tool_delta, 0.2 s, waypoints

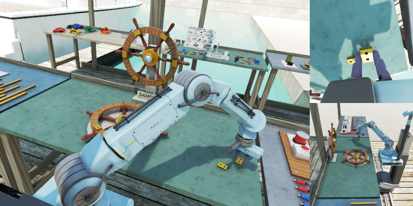R 401 602 666, 0 100 0, 75 0 -66, 25. Base. Camera 651, 4 48 88, 100 -8 0

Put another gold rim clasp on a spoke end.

R498461455500500505475 B500500500
